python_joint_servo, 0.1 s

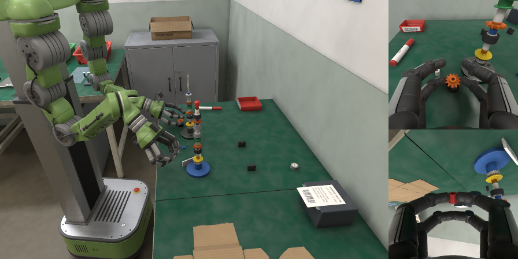R joints 17 -24 33 120 151 97 61, 501 -327 125, 71 -22 -67, 30 95 0, 7, tips 18 -11 130, 18 12 130, -18 5 129, -18 -5 130. L joints -42 -37 22 113 109 60 -46, 460 69 49, 93 2 -37, 2 -100 0, 26, tips 18 21 147, 18 -21 147, -18 -22 146, -18 22 146. Torso joints 640. Base. Camera 650 -981 678, -10 83 -55, 99 11 -2
right.servo_j([0.298, -0.418, 0.571, 2.093, 2.627, 1.692, 1.061])
right.gripper.move(0.007)
right.move_thumb(0.018, -0.011, 0.130)
right.move_index(0.018, 0.012, 0.130)
right.move_middle(-0.018, 0.005, 0.129)
right.move_ring(-0.018, -0.005, 0.130)
left.servo_j([-0.736, -0.642, 0.376, 1.966, 1.909, 1.050, -0.798])
left.gripper.move(0.026)
left.move_thumb(0.018, 0.021, 0.147)
left.move_index(0.018, -0.021, 0.147)
left.move_middle(-0.018, -0.022, 0.146)
left.move_ring(-0.018, 0.022, 0.146)
torso.move(0.640)
base.move(0.000, 0.000, 0.000)

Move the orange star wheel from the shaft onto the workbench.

right.gripper.move(0.000)
right.move_thumb(0.018, 0.004, 0.119)
right.move_index(0.015, -0.013, 0.111)
right.move_middle(-0.018, -0.019, 0.110)
right.move_ring(-0.018, 0.019, 0.111)
left.servo_j([-0.735, -0.634, 0.359, 1.946, 1.901, 1.027, -0.765])
left.gripper.move(0.029)
left.move_thumb(0.018, 0.024, 0.147)
left.move_index(0.018, -0.024, 0.147)
left.move_middle(-0.018, -0.020, 0.145)
left.move_ring(-0.018, 0.019, 0.145)
